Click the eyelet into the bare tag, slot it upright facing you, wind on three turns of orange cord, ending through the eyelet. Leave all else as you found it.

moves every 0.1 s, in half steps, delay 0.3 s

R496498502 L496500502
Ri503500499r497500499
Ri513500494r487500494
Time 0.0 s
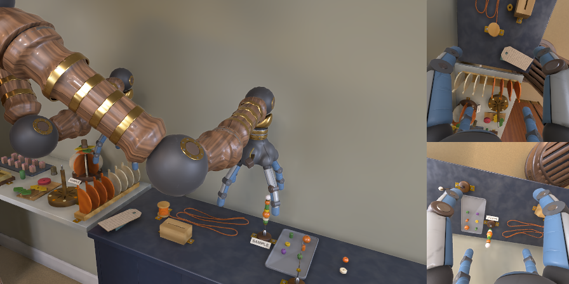C520 R533625481500600500450500587195t500390679i609500679m500609679r391500679e485562389 L422625549500600500550500413195t500610679i610500679m500390679r390500679e390574452

Ri523500489r477500489
Ri526500486r474500486
Ri523500486r477500486
Ri516500488r484500488
hold
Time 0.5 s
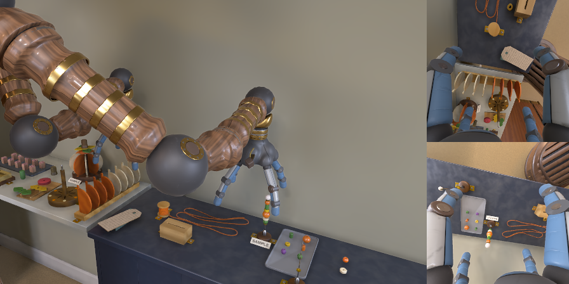C520 R533625481500600500450500587195t500390679i630500670m500609679r370500670e485562389 L422626549500600500550500413195t500610679i610500679m500390679r390500679e390574452

hold
Rt500501500i502500498r498500498 Li499500500m500501500r501500500
R489500505500498500500t500506500m500494500 Lt500494500i494500500m500506500r506500500
R478504509500496500500t500511500m500489500 Lt500488500i488500500m500512500r512500500
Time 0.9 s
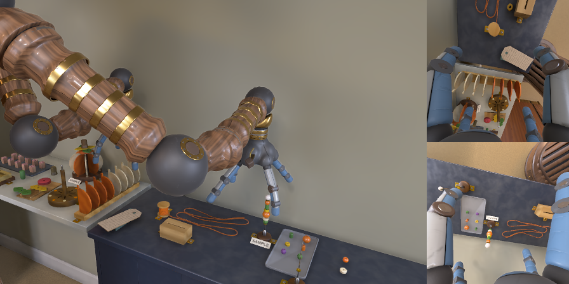C520 R533625481500600500450500587195t500390679i645500658m500609679r355500658e485562389 L422625549500600500550500413195t500610679i610500679m500390679r390500679e390574452

R459510517499494498500t500512500m500489500 Lt500489500i488500500m500512500r512500500
R447512524499490498500t500509500m500489500 Lt500491500i489500500m500511500r511500500
R439516530500488500500t500506500m500489500 Lt500494500i489500500m500511500r511500500
R438516533500490500500t500505500m500489500 Lt500495500i489500500m500511500r511500500
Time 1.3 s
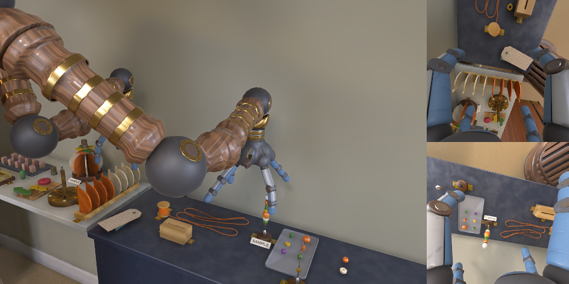C520 R529626483500600500448500585179t500401679i646500658m500599679r354500658e484563389 L422626549500600500550500413178t500599679i599500679m500401679r401500679e390574452

R439516530500490500500t500505500m500489500 Lt500495500i489500500m500511500r511500500
R444514528500490500500t500507500m500489500 Lt500493500i489500500m500511500r511500500
R456512520500492500500t500507500m500489500 Lt500492500i489500500m500511500r511500500
R470506512t500508500m500489500 L497498499t500491500i488500500m500511500r512500500
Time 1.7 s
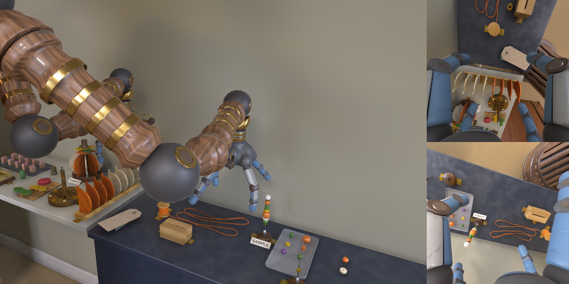C520 R516630490501600500441500581159t500408679i646500657m500587679r354500657e481567392 L422625550500600500550500413159t500592679i586500679m500414679r414500679e390574452

R485502506501498502500t500508500m500489500 Lt500491500i488500500m500512500r512500500
Rt500508500m500489500 Lt500491500i488500500m500512500r512500500
R498498501500500500500t500508500m500488500 Lt500491500i488500500m500512500r512500500
Rt500508500m500488500 Lt500491500i488500500m500512500r512500500
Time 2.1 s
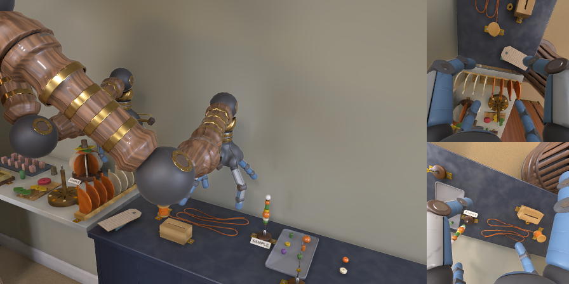C520 R510632493500600500438500578137t500418679i646500657m500574679r354500657e479569394 L422625549500600500550500413135t500582679i573500679m500427679r427500679e390574452

Rt500508500m500488500 Lt500491500i488500500m500512500r512500500
Rt500509500m500487500 Lt500489500i488500500m500512500r512500500
R496498500t500511500m500487500 Lt500488500i487500500m500513500r513500500
R494496500t500512499m500487497 L494498502t500488500i489500500m500511500r511500500
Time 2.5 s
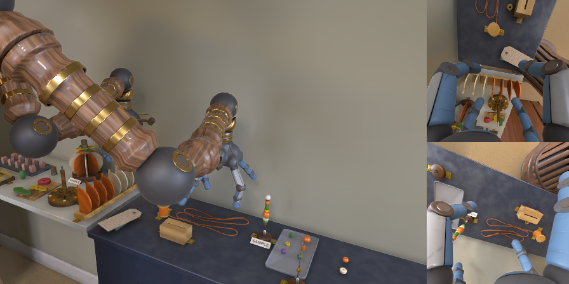C520 R510632493500600500438500578113t500428679i646500657m500560679r354500657e479569394 L422625549500600500550500413110t500571679i559500679m500441679r441500679e390574452

Rt500512500m500487492 Lt500487500i494500500m500506500r506500500
Rt500512500m500488488 Lt500487500i496500500m500504500r504500500
Rt500512500m500489486 Lt500497499i495500499m500505499r505500499
Rt500512496m500489491 Lt500491497i484500495m500517495r516500495
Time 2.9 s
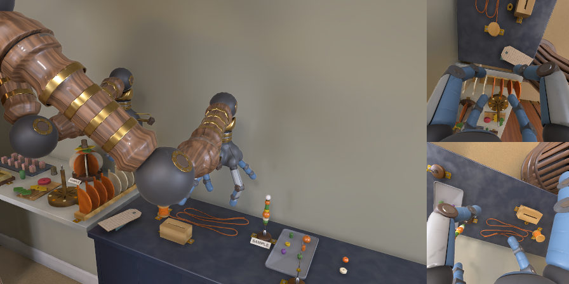C520 R509632493500600500438500578084t500441679i646500657m500545676r354500657e479569394 L422625550500600500550500413083t500556679i546500679m500454679r454500679e390574452

Rt500513491m500489495 Lt500496500i500500499m500500499r500500499
Rt500511489m500496499 Lt500491498i493500497m500507497r507500497
Rt500512488m500495500 Lt500502501i508500502m500491502r492500502
Rt500511492m500497500 Lt500500501i506500502m500494502r494500502 B499499503
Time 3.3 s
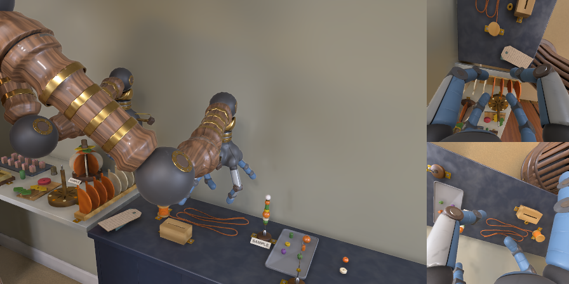C520 R509632493500600500438500578054t500457675i646500657m500531663r354500657e479569394 L422625550500600500550500413062t500546677i536500676m500464676r464500676e390574452

Rt500509496 B496494513
Rt500506498 L496500500 B491486527
Rt500502500 B486478541
Rt500496500i498500502m500493496r502500502 B482472552
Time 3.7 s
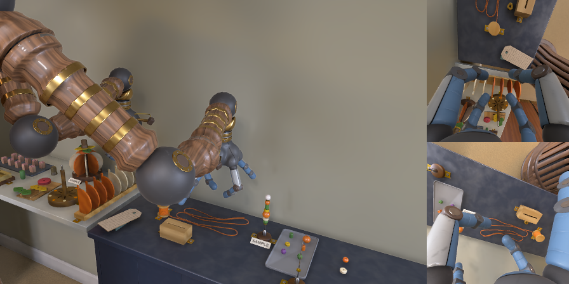C520 R509632495500600500436500577036t500471664i646500657m500526663r354500657e480569394 L420625550500600500551500414069t500545679i544500678m500456678r456500678e390574452

Rt500492501i501500500m500499500r499500500 B479468561
Rt500500499 B478465568
Rt500506497i499500500m500498499r501500500 B478463571
Rt500513494i496500504m500489493r504500504 B478464569
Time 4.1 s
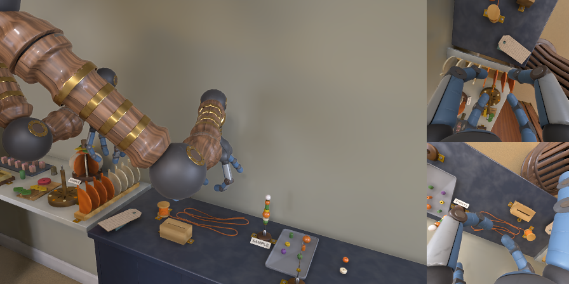C520 R499631504500600500425500566033t500469663i645500658m500522661r355500658e486570401 L403625545500600500564500423069t500544679i545500679m500455679r455500679e388574444

Rt500503500i501500499m500502500r499500499 B480467564
Rt500500502i505500496r495500496 B482471557
Ri503500497r497500497 B485476547
Ri501500499r499500499 B489482535
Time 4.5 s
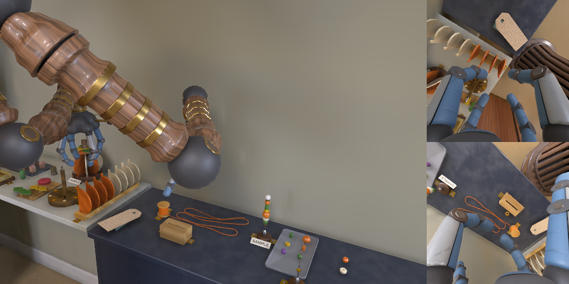C520 R484632516500600500413500549020t500478659i643500661m500517658r357500661e494569413 L382625535500600500579500438069t500544679i545500679m500455679r455500679e389574434

Ri501500499m500501501r499500499 B494490520
hold
hold
Ri502500498r498500498
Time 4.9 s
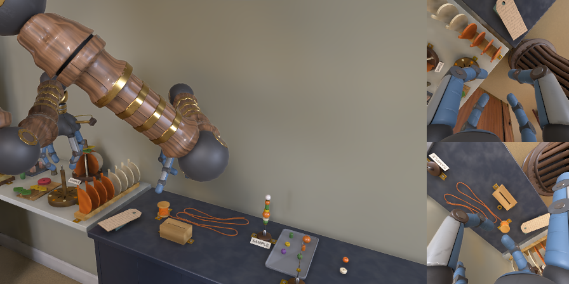C520 R475631521500600500408500539030t500475663i644500660m500525662r356500660e496569420 L371625528500600500585500447069t500544679i545500679m500455679r455500679e390574429

hold
hold
hold
Ri503500497r497500497
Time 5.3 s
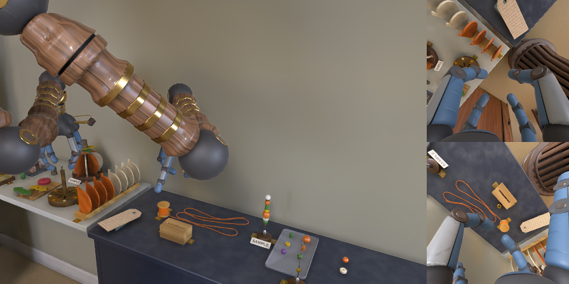C520 R475632522500600500408500539031t500475663i644500659m500525663r356500659e496569420 L371626529500600500585500447069t500544679i545500679m500455679r455500679e390574429

hold
hold
R496502500 L498498505508510494500
R497506499 L500496511519520488500
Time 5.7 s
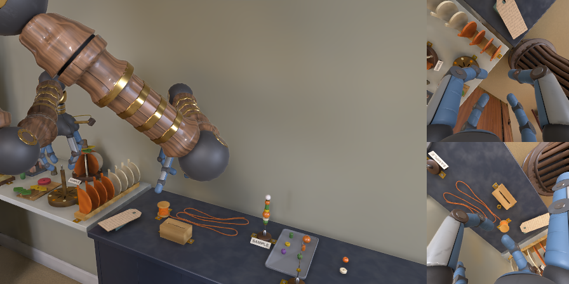C520 R476632521500600500408500539031t500475663i644500660m500525663r356500660e496569419 L371625529500600500585500447069t500544679i545500679m500455679r455500679e390574428

R495512498 L500494515524526484500
R495520498 L501494517527530482500
R494524500 L501494519528532484500
R494524502 L501494523530534488500
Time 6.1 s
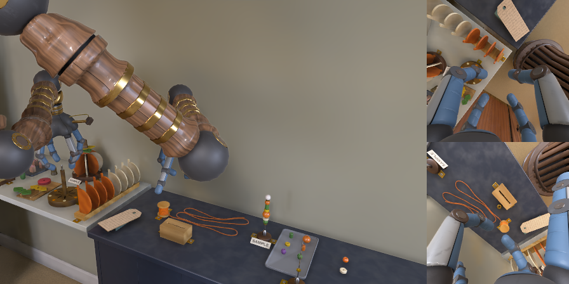C520 R475633521500600500408500539031t500475663i644500660m500525663r356500660e496570419 L372625532508599511577501437069t500544679i545500679m500455679r455500679e385576424

R497524503 L501494528530538488500
R496524502 L503494527527540491500
R494524500 L503494529524542494500e453534511
R494524500 L504494531522544495500e453538526
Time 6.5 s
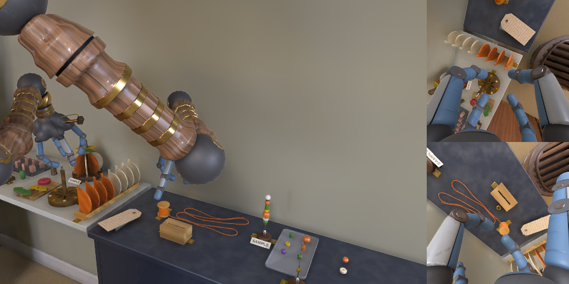C520 R475639521500600500408500539031t500475663i644500660m500525663r356500660e494572419 L374623537524593528558509419069t500544679i545500679m500455679r455500679e375582418

R496524502 L502492532517544499500e446544542
R496524502 L503492533513544501500e441546557
R494524500 L504492535510544502500e435546573
R496524500 L506492534506544504500e427546585
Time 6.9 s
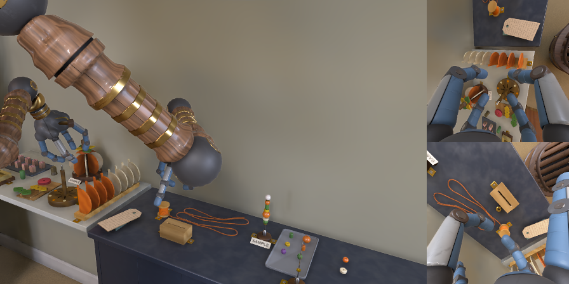C520 R474645522500600500408500539031t500475663i644500660m500525663r356500660e492573419 L376622544536588532529523407069t500544679i545500679m500455679r455500679e364590423

R496522502 L505492533502542506500e421544592
R496520500 L504492531500538504500e413538597
R496516500 L501494523497530503500e426526581
R496508500 L499496513496520502500e450512558
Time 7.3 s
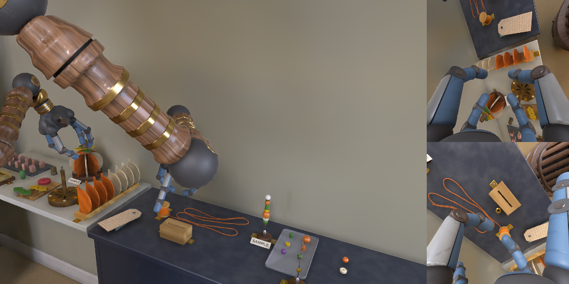C520 R474651522500600500408500539031t500475663i644500660m500525663r356500660e491575420 L378620552542588523495528404069t500544679i545500679m500455679r455500679e348600440

R497506499 L499496509497512499500e459508543
R499506498 L500496506498510501500
R499506498 L500498506498512501500
R497506499 L499498509500512500500
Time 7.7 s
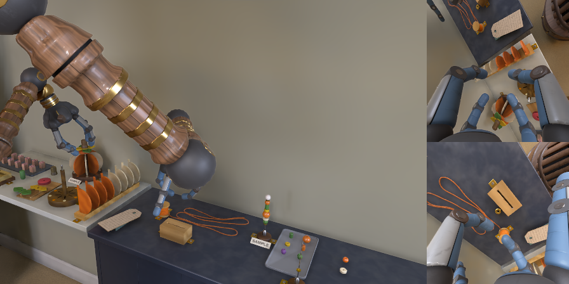C520 R473654523500600500408500539031t500475663i644500660m500525663r356500660e490575420 L378619556543589514478526406069t500544679i545500679m500455679r455500679e336604454

R497506499 L499498507498512501500e381500567
R497506499 L499500507496514500500
R497508499 L498498512494518500500
R497510499 L502494514494518500500
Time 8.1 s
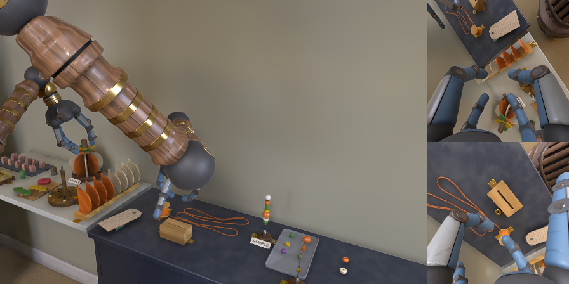C520 R473656523500600500408500539031t500475663i644500660m500525663r356500660e489576420 L379619558542590509469524408069t500544679i545500679m500455679r455500679e316605466

R498510501 L504492514494518500500
R497508499 L505494517492522501500
R499508498 L507494521489528500500
L507492521489526500500e460452597
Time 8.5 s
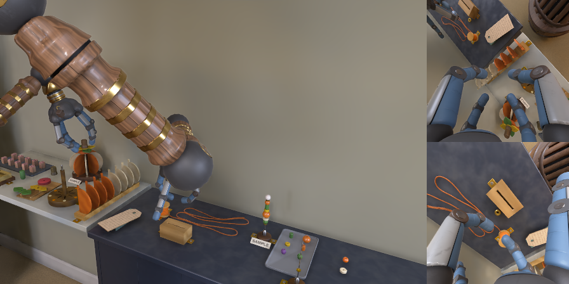C520 R473658523500600500408500539031t500475663i644500660m500525663r356500660e488576420 L379618560541591499456518412069t500544679i545500679m500455679r455500679e298600484

L503492518489522500500e462450590
L500494511493514499500e476464558
hold
L500498496
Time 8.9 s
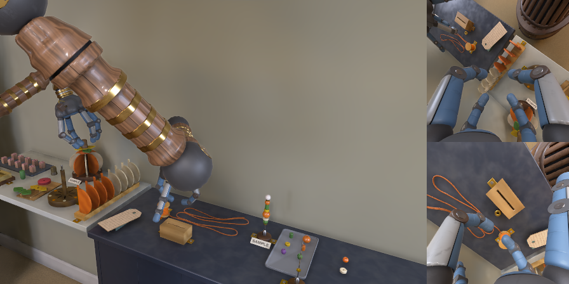C520 R473659523500600500408500539031t500475663i644500660m500525663r356500660e488577420 L381617565537591483440510421069t500544679i545500679m500455679r455500679e289590504

hold
hold
hold
L502500499
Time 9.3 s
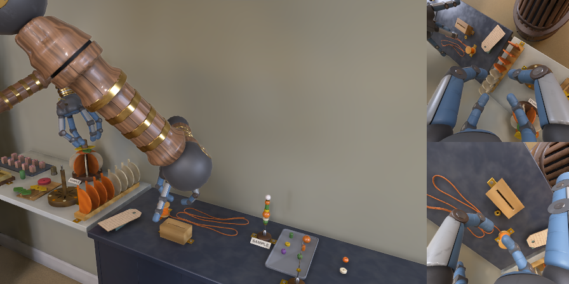C520 R473659523500600500408500539031t500475663i644500660m500525663r356500660e488577420 L381617565538591481438510422069t500544679i545500679m500455679r455500679e287589506

R501500497
L501498497
hold
hold
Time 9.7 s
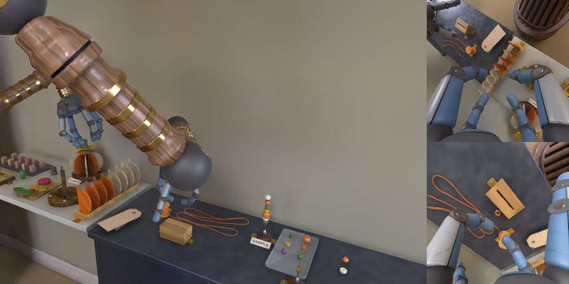C520 R473659523500600500408500539031t500475663i644500660m500525663r356500660e488577420 L381617565538591481438510422069t500544679i545500679m500455679r455500679e288589506

hold
R501506497e503502507 L500506496e501504508
R501520497e503518507 L500520496e501518508
R499536498e500534506 L499536498e502534506
R499548498e497542508 L499546498e503540503
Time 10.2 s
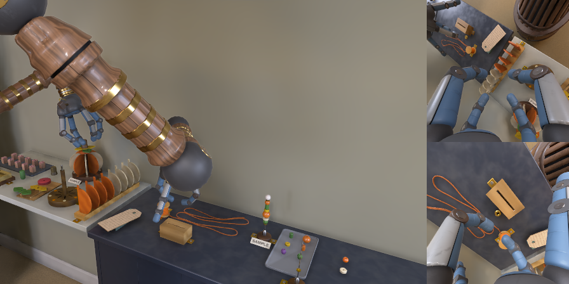C520 R473660523500600500408500539031t500475663i644500660m500525663r356500660e488577420 L381618565538591481438510422069t500544679i545500679m500455679r455500679e288589506

R499548498e496542506 L499548498e503540503
R499542498e498540505 L499544498e502538506
R501538497e500538506 L499538498e502538506
R501530497e502536506 L498530496e502536510
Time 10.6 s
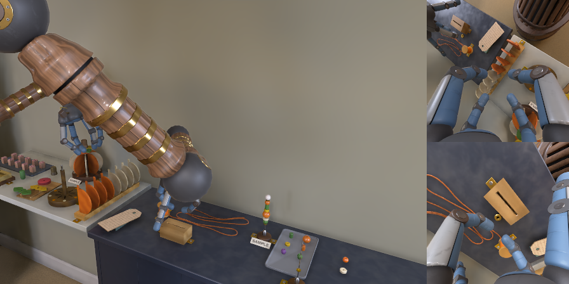C520 R473670523500600500408500539031t500475663i644500660m500525663r356500660e488586420 L381628565538591481438510422069t500544679i545500679m500455679r455500679e288598506

R499516498e504526505 L500516496e501524513
Re502510506 L501502497e501508513
Le501496508
hold
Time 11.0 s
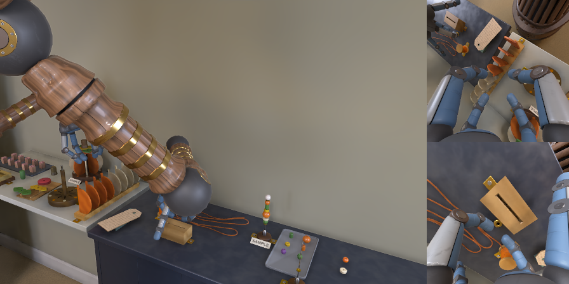C520 R473677523500600500408500539031t500475663i644500660m500525663r356500660e489594420 L381635565538591481438510422069t500544679i545500679m500455679r455500679e287606506

hold
R499506498
R501512497
R499520498500498500500
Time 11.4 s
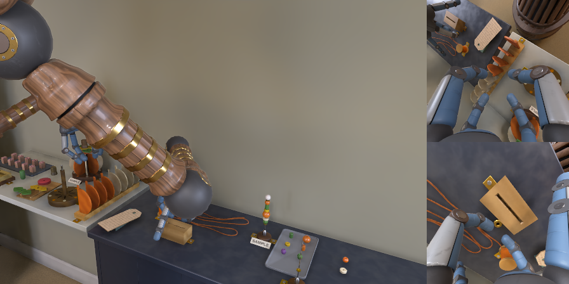C520 R473677523500600500408500539031t500475663i644500660m500525663r356500660e489594420 L381634565538591481438510422069t500544679i545500679m500455679r455500679e287606507

R499528498
R498528496
R498522496
R499514498
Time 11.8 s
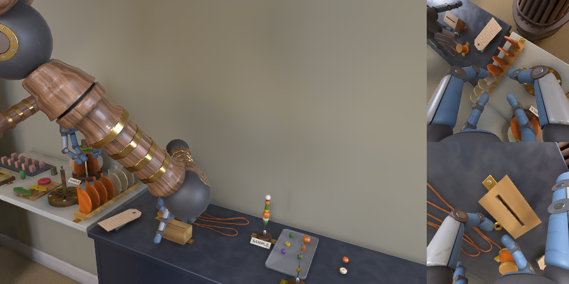C520 R473682523500600500408500538031t500475663i644500660m500525663r356500660e487595421 L381635565538591481438510422069t500544679i545500679m500455679r455500679e287606506

R501506497
R501502497
hold
hold
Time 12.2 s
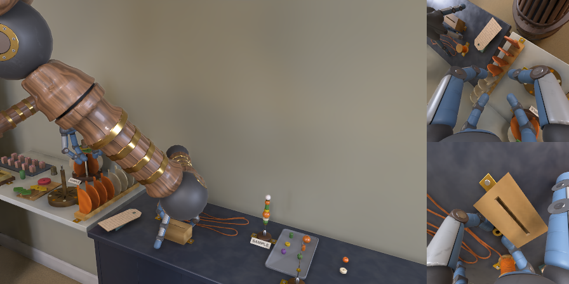C520 R473685523500600500408500538031t500475663i644500660m500525663r356500660e486596421 L381635565538591481438510422069t500544679i545500679m500455679r455500679e287606506

hold
Rt500505500i502500498m500495500r498500498
hold
Rt500505500m500495500
Rt500505500m500495500
Rt500505500m500495500
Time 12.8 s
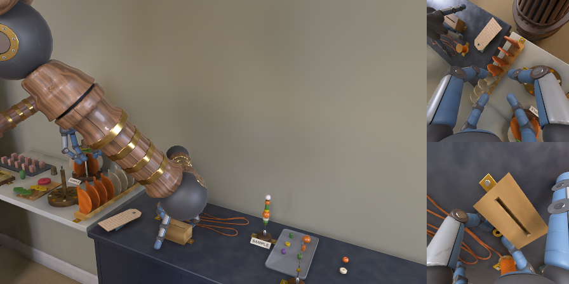C520 R473686523500600500408500538027t500477663i643500660m500523663r357500660e486596421 L381635565538591481438510422069t500544679i545500679m500455679r455500679e287606506

Rt500505500m500495500
Rt500501499m500498499
Rt500503497i501500499m500495496r499500499
Ri496500503r504500503
